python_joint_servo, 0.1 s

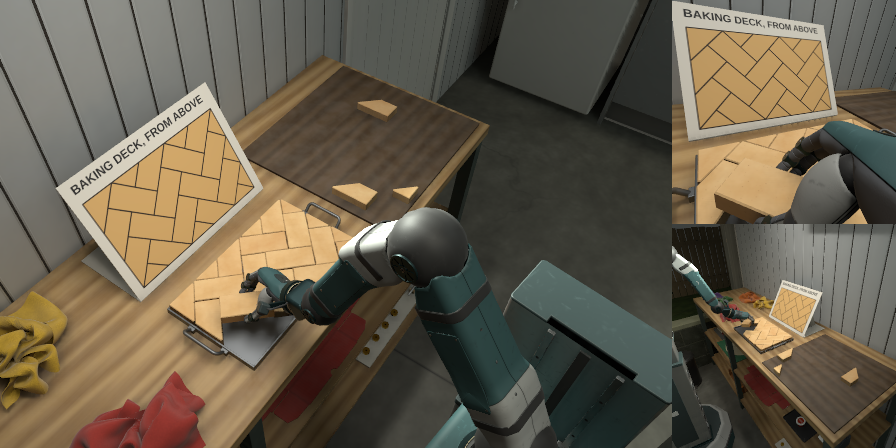R joints 90 31 126 -29 48, 94 -559 70, 45 -39 -80, -60 -80 5, 47, tips 14 15 124, 20 77 125, 4 77 125. Torso joints 639. Base. Camera 487 16 1114, -49 -43 -76, -68 73 3
arm.servo_j([1.572, 0.540, 2.197, -0.510, 0.844])
arm.gripper.move(0.047)
arm.move_thumb(0.014, 0.015, 0.124)
arm.move_index(0.020, 0.077, 0.125)
arm.move_middle(0.004, 0.077, 0.125)
torso.move(0.639)
base.move(0.000, 0.000, 0.000)

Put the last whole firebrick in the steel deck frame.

arm.servo_j([1.571, 0.549, 2.196, -0.518, 0.843])
arm.gripper.move(0.033)
arm.move_thumb(0.016, 0.040, 0.119)
arm.move_index(0.020, 0.062, 0.122)
arm.move_middle(0.004, 0.068, 0.123)
